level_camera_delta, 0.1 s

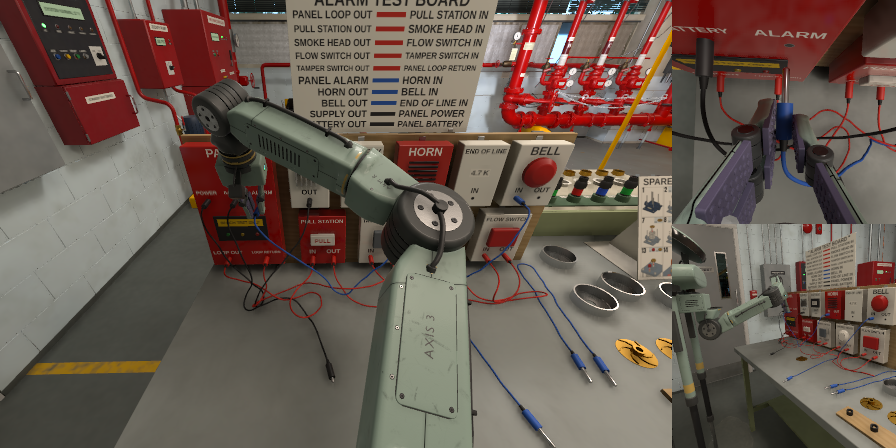R -187 304 562, -3 93 36, 100 0 7, 13. Base. Camera 569, 0 53 85, 100 0 0

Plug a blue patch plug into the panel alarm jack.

R500501502500499500487 B500500500
